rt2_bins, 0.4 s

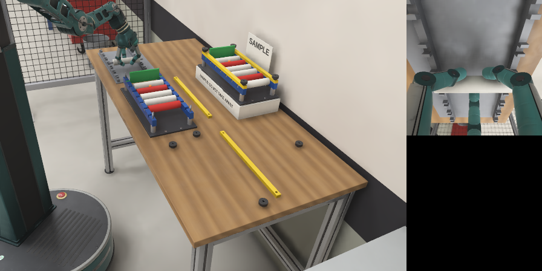R 104 562 43, -12 12 -98, -96 -27 8, 33, tips 0 -23 151, 20 12 151, -24 14 155. Base. Camera 918 -830 756, -23 79 -57, 94 33 7

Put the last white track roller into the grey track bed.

0 150 108 187 128 128 128 223 128 128 128 128 128 128 128 128 128 128 128 128
